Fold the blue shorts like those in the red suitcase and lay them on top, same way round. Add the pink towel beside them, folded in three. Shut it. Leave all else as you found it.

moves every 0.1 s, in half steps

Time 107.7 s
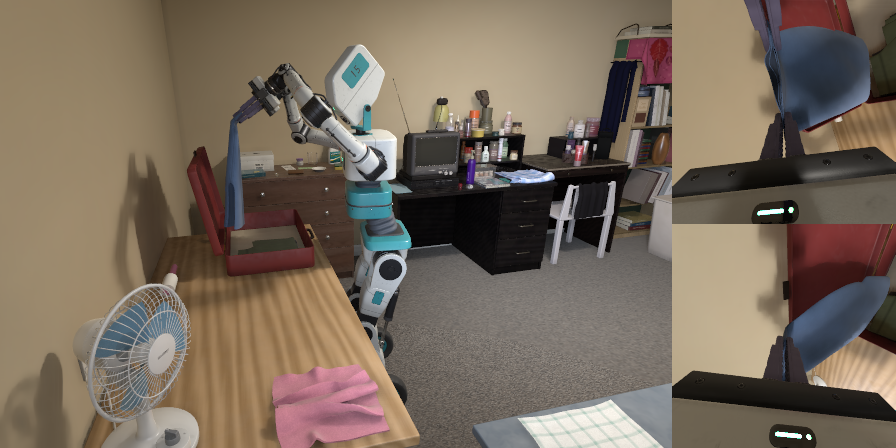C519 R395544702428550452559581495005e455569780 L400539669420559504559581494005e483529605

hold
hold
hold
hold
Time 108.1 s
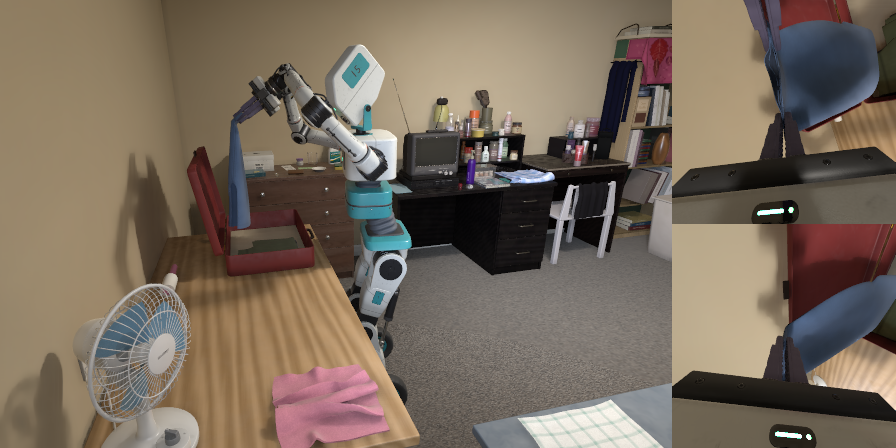C519 R395544702428550452559581495005e455570780 L400539670419559504559581494005e483529605

hold
hold
hold
hold
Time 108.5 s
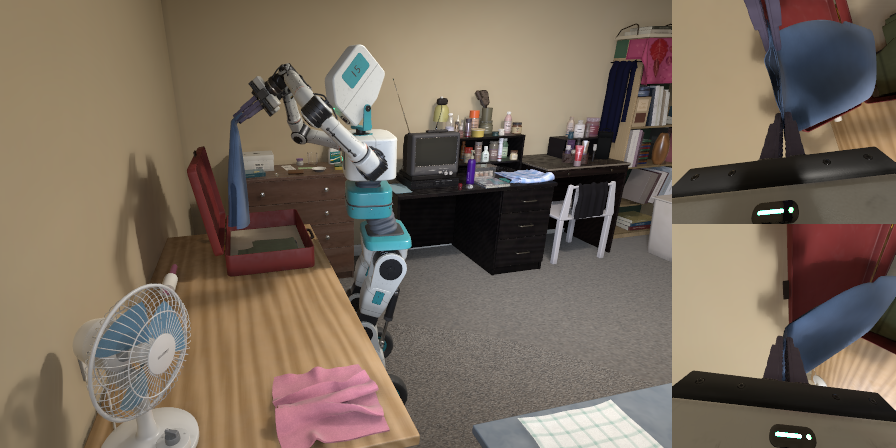C519 R395544702428550452559581495005e455570780 L400539670419559504559581494005e483529605

hold
hold
hold
hold
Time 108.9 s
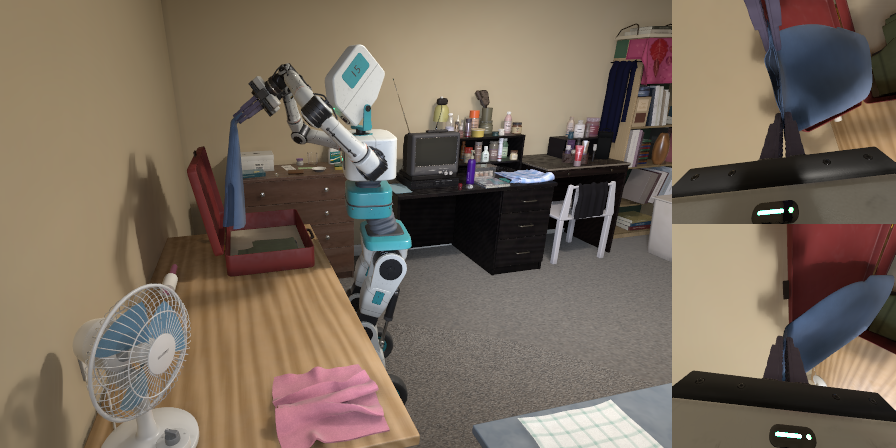C519 R395544702428550452559581495005e455570780 L400539670419559504559581494005e483529605

hold
hold
hold
hold
